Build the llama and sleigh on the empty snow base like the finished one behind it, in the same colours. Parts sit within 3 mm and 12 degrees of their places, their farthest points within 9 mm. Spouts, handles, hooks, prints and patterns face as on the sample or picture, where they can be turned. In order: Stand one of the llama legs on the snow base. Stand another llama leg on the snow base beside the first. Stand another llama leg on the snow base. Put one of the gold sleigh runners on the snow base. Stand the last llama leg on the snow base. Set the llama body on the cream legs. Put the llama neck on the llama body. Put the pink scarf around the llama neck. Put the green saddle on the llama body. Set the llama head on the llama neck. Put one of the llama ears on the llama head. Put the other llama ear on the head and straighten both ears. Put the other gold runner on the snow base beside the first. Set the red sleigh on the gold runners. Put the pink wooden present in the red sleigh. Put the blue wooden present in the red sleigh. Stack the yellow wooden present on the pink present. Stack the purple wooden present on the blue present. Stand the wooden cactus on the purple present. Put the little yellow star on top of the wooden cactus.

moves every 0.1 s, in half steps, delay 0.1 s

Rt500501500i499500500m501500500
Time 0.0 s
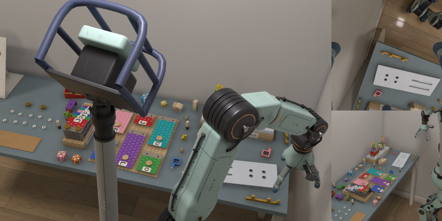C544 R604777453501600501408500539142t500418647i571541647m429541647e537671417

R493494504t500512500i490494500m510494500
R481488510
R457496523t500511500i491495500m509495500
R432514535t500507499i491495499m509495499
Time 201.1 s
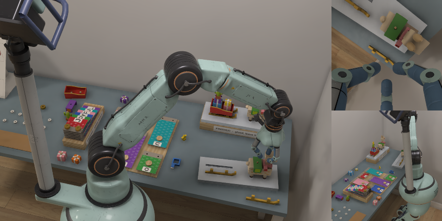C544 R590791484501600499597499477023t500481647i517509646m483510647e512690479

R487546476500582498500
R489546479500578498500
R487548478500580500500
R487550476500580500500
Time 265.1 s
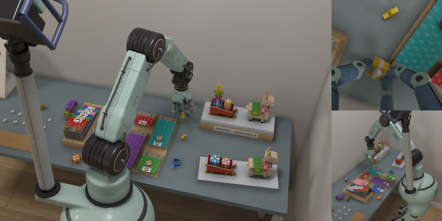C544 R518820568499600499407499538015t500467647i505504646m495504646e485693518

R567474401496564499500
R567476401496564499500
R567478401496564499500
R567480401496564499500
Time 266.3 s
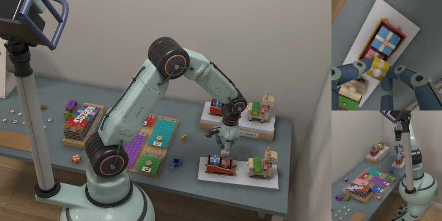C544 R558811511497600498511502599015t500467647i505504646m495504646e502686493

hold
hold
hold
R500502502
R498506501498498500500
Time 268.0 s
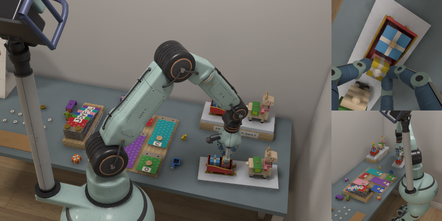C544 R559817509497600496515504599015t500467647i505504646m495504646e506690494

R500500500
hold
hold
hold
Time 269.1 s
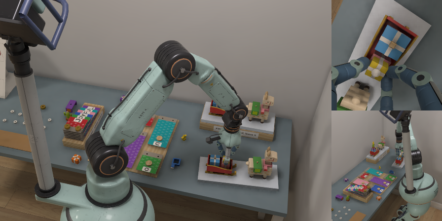C544 R559817509498600496515504599022t500461647i507504645m492504645e506690494

Rt500501500i505503501m495503501
Rt500504500i505503501m495503501
Ri506503501m494503501
hold
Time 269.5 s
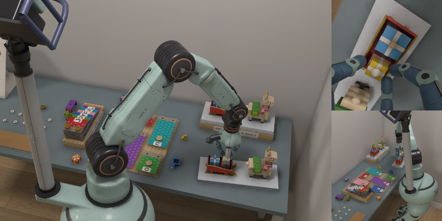C544 R559817509498600496515504599031t500459647i513507646m487508646e506690494

Ri503502500
hold
hold
R500482500
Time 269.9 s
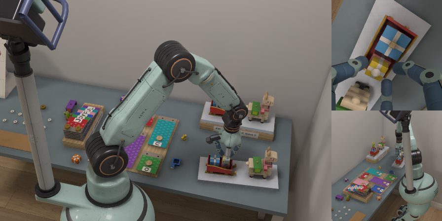C544 R559817509498600496515504599036t500460647i516510646m483509646e506690494

R497462503
R478450522
R457452543500504500500
R435470565500506500500
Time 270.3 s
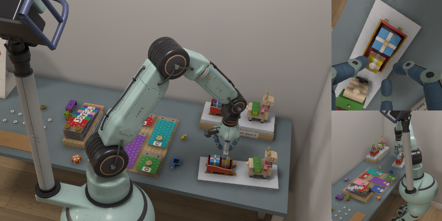C544 R556809512498600497515504599036t500460647i517510646m483509647e501686493

R421492582500508500500
R415506587500508500500
R415508588500508500500
R415508588502508500500
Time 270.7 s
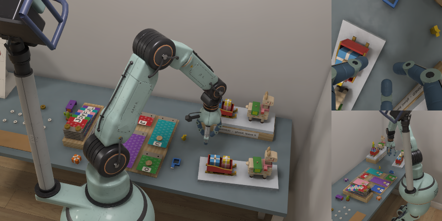C544 R536808532498600496522504597036t500460647i517510646m483509647e488682500

R412508590502508500500
R415510588502508500500
R415512588502508500500
R413512588502508500500
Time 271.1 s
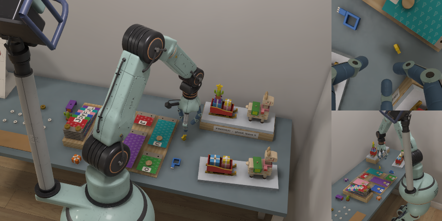C544 R517810551499600497528503596036t500460647i517510646m483509647e481683508

R412512590502508499500
R414514590502508499500
R415516588502508500500
R415516588502508500500
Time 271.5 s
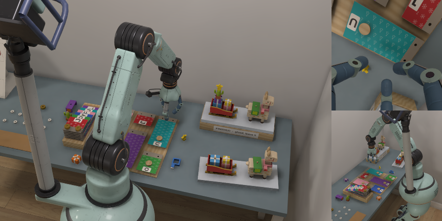C544 R497812570500600498534502594036t500460647i517510646m483509647e473687517

R415518588502508500500
R415518587502508500500
R417518587502508500500
R417520587502508500500
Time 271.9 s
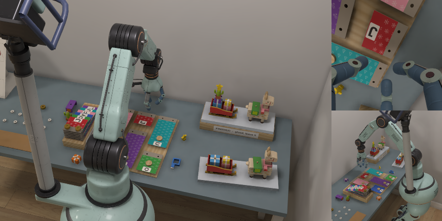C544 R478816590500600498540502592036t500460647i517510646m483509647e465695528

R417522587502508500500
R417522587502508500500
R417522587502508500500
R423524580502508500500
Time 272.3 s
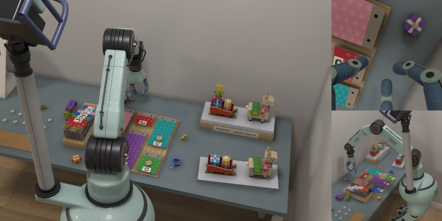C544 R459821608500600498546502589036t500460647i517510646m483509647e457707539

R432526568502506499500
R456532545
R480534522502502500500
R494520509
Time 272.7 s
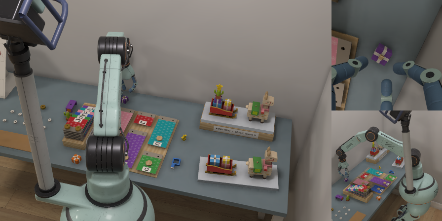C544 R448827619500600499549501587036t500460647i517510646m483509647e451719546

R500506502
hold
hold
Rt500495500i497498500m503498500
hold
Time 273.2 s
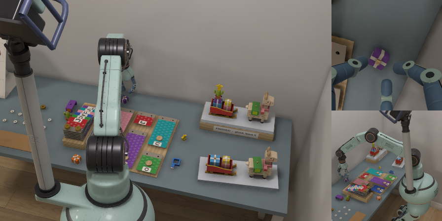C544 R448828619500600499549501587036t500460647i517510646m483509647e451719546

hold
hold
hold
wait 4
R500516500502502500500
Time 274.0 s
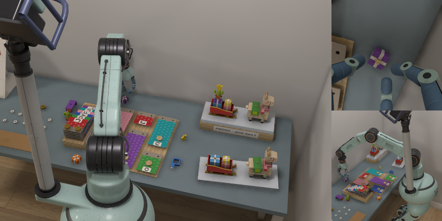C544 R448828619500600499549501587035t500455647i514508646m486508646e451719546

R500532502502504500500
R500536502
R500532500
R500520500
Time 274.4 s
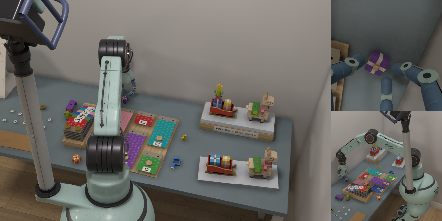C544 R448835619500600500550500586035t500455647i514508646m486508646e451723548

hold
hold
hold
Rt500505500i496498500m504498500
hold
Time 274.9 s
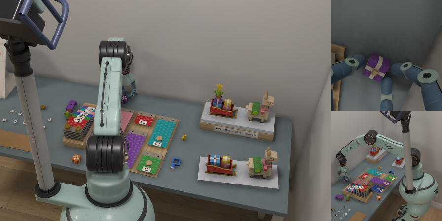C544 R448836619500600500550500586034t500456647i513508646m487507647e451724548

Rt500505500i496498500m504498500
Rt500505500i496497500m505498500
Rt500505500i496497500m504498500
Rt500502500i496497500m505497500
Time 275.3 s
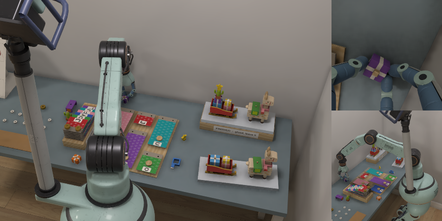C544 R448836619500600500550500586024t500461647i509506647m491506647e451724548

Rt500503499i497498498m503497498
Rt500509497i491494493m509494493
Rt500516495i485491488m515490488
Rt500518495i483490488m516489488
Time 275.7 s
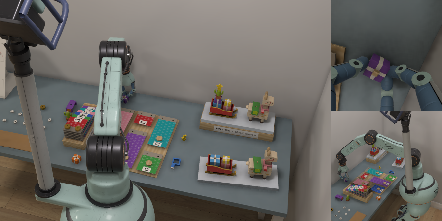C544 R448836619500600500550500586018t500463646i506504645m494504645e451724548

Rt500517495m516490488
hold
hold
R506484493
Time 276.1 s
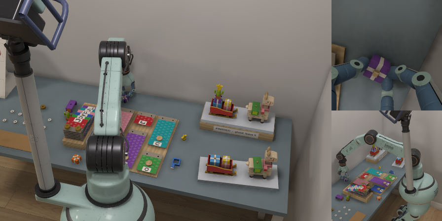C544 R448836619500600500550500586017t500463646i506504645m495504645e451724548

R514468483500498500500
R534462461500496500500
R556464437498494500500
R570466422498492500500
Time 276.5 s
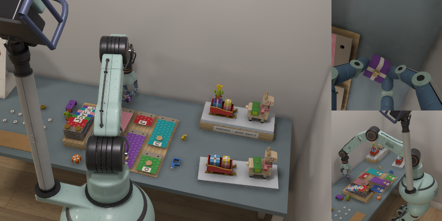C544 R454830613500600500548500588017t500463646i506504645m495504645e453716545

R576470414498492501500
R579472410498492501500
R581474411498490500500
R581476411498490500500
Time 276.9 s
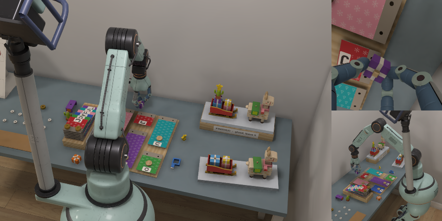C544 R473823592500600500542500591017t500463646i506504645m495504645e464698532

R582476409496492499500
R579476410496492499500
R579478412498492501500
R581480413498492501500
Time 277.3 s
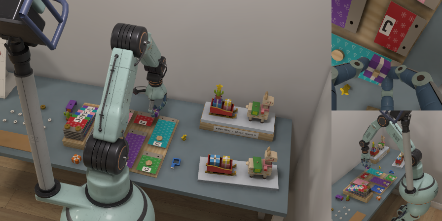C544 R489818575500600499536501593017t500463646i506504645m495504645e470691523

R581482411498490500500
R581482411496490499500
R579482412496492499500
R581484413498492500500
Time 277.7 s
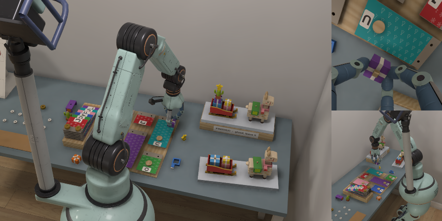C544 R509814553499600498529503596017t500463646i506504645m495504645e478683510

R582484409498492500500
R582486409498490500500
R584486409498490500500
R584488409496492499500
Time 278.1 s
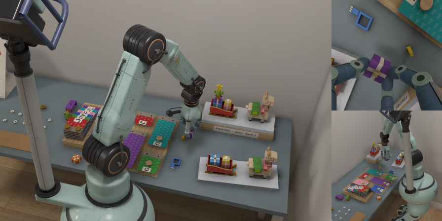C544 R528810533499600497522503597017t500463646i506504645m495504645e485681501

R581490413496492499500
R577492418498492500500
R569496428498492500500
R550506448
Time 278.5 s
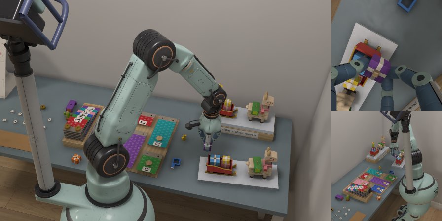C544 R545809515499600496516504599017t500463646i506504645m495504645e493681494

R530514468498496500500
R513510487
hold
hold
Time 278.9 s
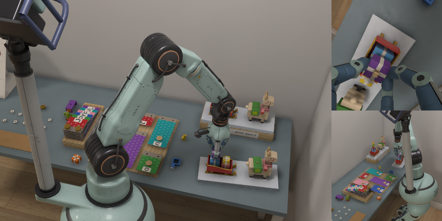C544 R549811511499600496514505599017t500463646i506504645m495504645e496683493

hold
R500502500
R500504500498502500500
R500508502
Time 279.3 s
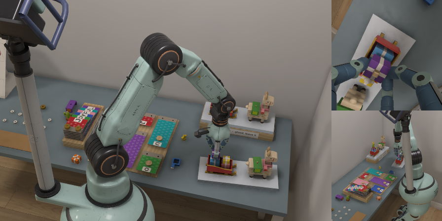C544 R549811511500600495515505599017t500463646i506504645m495504645e496683493

R500508502500502500500
R500508500
R500508500
R500508500
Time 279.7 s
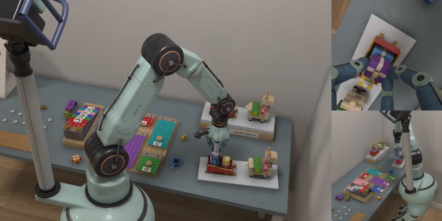C544 R549813511499600495516505599017t500463646i506504645m495504645e497684494

R500508500
R498506500
R498506501
R498506501
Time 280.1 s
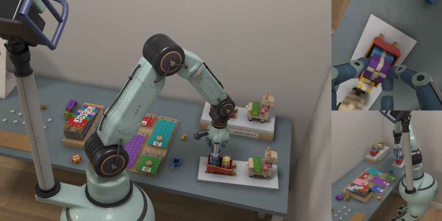C544 R548814511499600495516505599017t500463646i506504645m495504645e498684495

R500508500
R500508500
R500508500
R500510500t500516496
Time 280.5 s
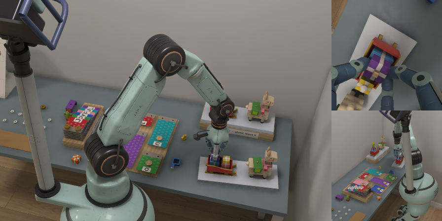C544 R548815511500600495516505599017t500463646i506504645m495504645e498685495

R500500500
hold
hold
hold
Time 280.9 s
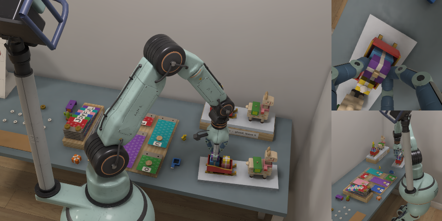C544 R548815511499600495516505599017t500463646i506504645m495504645e498685495

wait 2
Rt500491500i504502500m495501500
Rt500489500
Rt500489500i504502500m495502500
Ri506503501m494503501
Rt500501500i506503502m494504502
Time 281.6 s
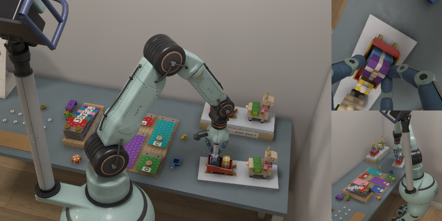C544 R548815511499600495516505599030t500453647i509506645m491505645e498685495

Rt500504500i507503502m494504502
hold
Rt500503500
Ri501501500
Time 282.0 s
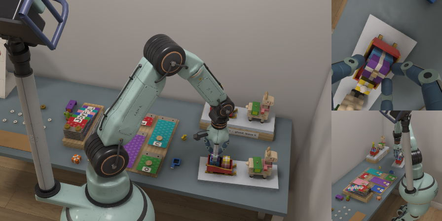C544 R548815511499600495516505599038t500456647i516509647m484509647e498685495

hold
hold
R500480500
R495462503
R470456515
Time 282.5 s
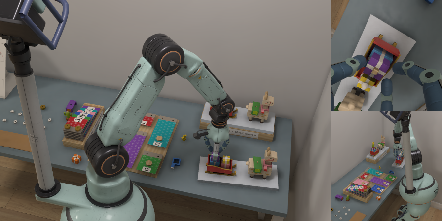C544 R548811511500600495516505599037t500457647i516509647m484509647e496683494

R440460529
R414474541502502500500
R396486549
R389494551500502500500
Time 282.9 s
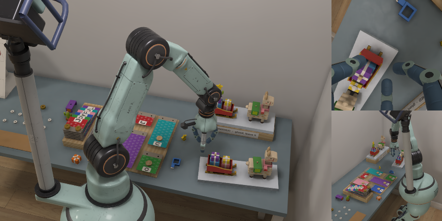C544 R530805520500600496517504598038t500457647i516509647m484509647e482676493

R391498552500502500500
R391498552502502500500
R389498551
R388498553501504502500
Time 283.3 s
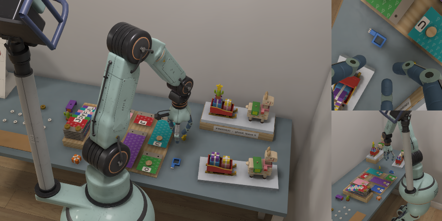C544 R509804529501600496518504598038t500457647i516509647m484509647e473673494

R390500554
R390502554502502500500
R388502553502502500500
R391502552
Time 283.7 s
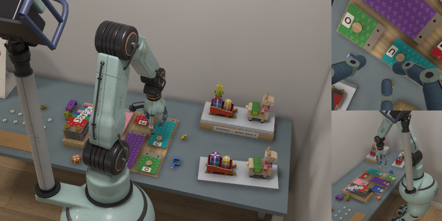C544 R484804540501600496520503598038t500457647i516509647m484509647e464672495

R388502553503502503500
R388504555503504503500
R390506554
R388506555502502500500
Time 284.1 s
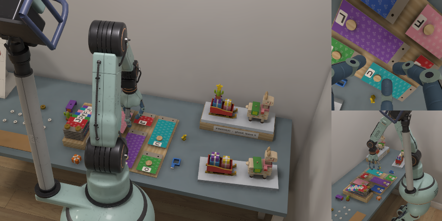C544 R457805553501600498522502597038t500457647i516509647m484509647e455673501

R388506555
R388506555501502502500
R388508553501502502500
R388510555501502502500
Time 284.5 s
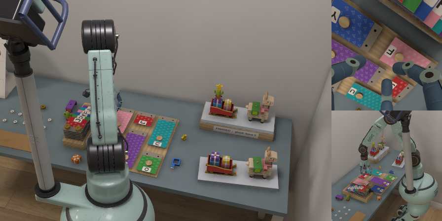C544 R432806564501600498524501597038t500457647i516509647m484509647e446678510

R390510554501502502500
R388510555502504500500
R388512555
R391518552501502502500
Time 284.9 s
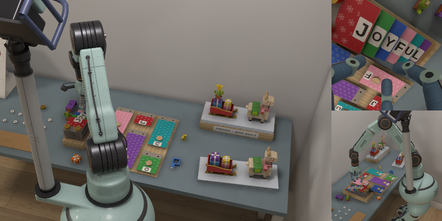C544 R407808575501600499526501597038t500457647i516509647m484509647e434686519

R395528551503502503500
R409546544
R428560536
R455556524
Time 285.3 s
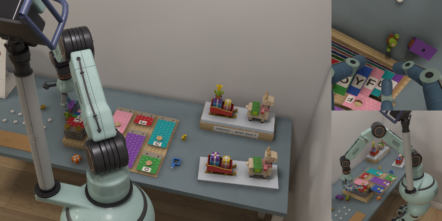C544 R389815583500600500527500596038t500457647i516509647m484509647e425695526

R476542513502502500500
R491522504
hold
hold
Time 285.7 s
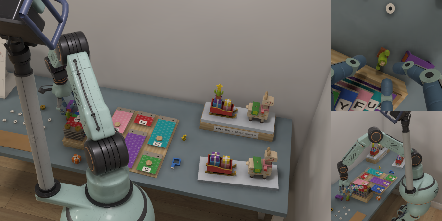C544 R384823586500600500528500596038t500457647i516509647m484509647e419703530

hold
Rt500510500i497498500m503498500
hold
Rt500510500
Rt500506500m501499500
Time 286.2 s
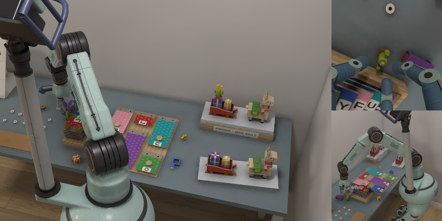C544 R384823586500600500528499596029t500465647i514508647m486508647e420703530

hold
hold
hold
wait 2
R498518501
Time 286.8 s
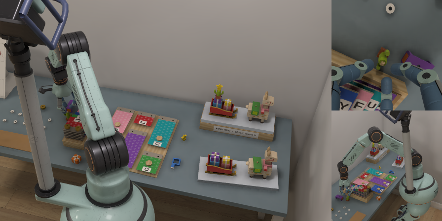C544 R384823586500600500528499596025t500470647i513507647m487508647e420703530

R495534503498500500500
R495540503
R500536500
R500522498
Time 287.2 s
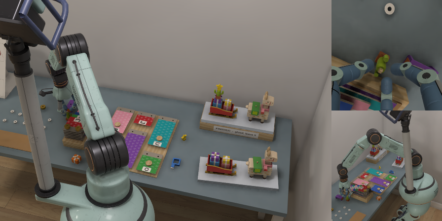C544 R383829586501600499528500596025t500470647i513507647m487508647e418708533

R500508498
hold
hold
Rt500505500i496498500m505497500
hold
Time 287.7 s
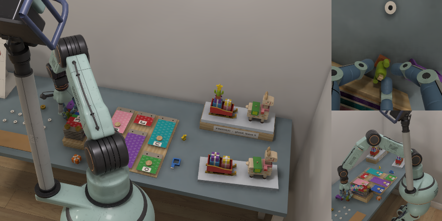C544 R383831586500600500528500596025t500470647i513507647m487508647e418709534

Rt500505500i495498500m505497500
Rt500505500i495497500m505497500
Rt500505500i495497500m505497500
Rt500503500i495497500m503498500
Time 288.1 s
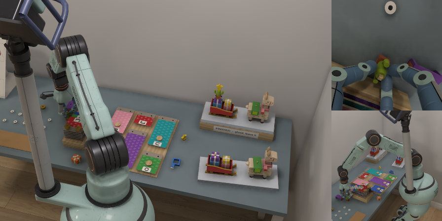C544 R383831586500600500528500596012t500476647i508505647m492505647e418709534

Rt500504498i496497497m505497496
Rt500509496i489494492m512492491
Rt500514494i484491488m518489487
Rt500511496i488493492m514492491
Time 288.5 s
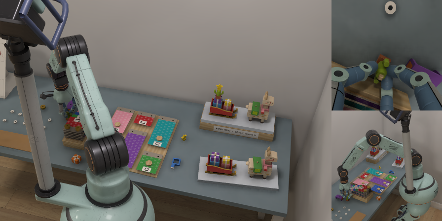C544 R383831586500600500528500596009t500477647i506503646m494504646e418709534

hold
Rm513492492
Rt500511495
R500496500
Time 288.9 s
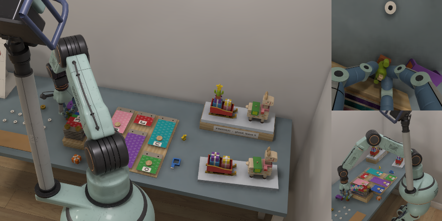C544 R383831586500600500528500596008t500477647i506503646m494504646e418709534

R502480500
R507460498
R521434489
R537412482
